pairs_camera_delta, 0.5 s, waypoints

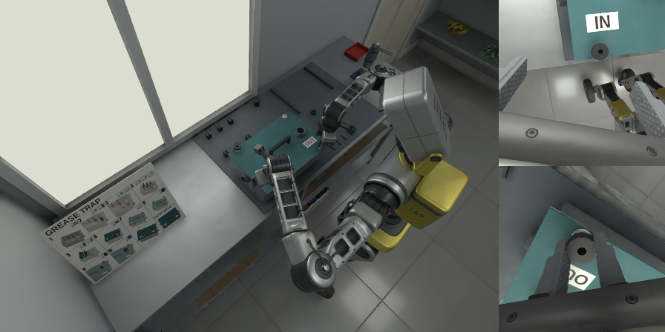R 307 -90 1258, -2 51 86, -7 86 -51, 26. L 70 45 1034, -6 22 97, 93 -35 14, 110. Base. Camera 1219, 1 -51 -86

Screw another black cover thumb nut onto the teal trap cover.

R: position x=+1 y=+1 z=+2 rotation rx=-0.5 ry=+19.9 rz=+32.9 grip=-10 | L: position x=+0 y=+0 z=+1 rotation rx=-0.3 ry=-0.2 rz=-0.4 | base forward=+0 left=+0 turn_left=+0.0
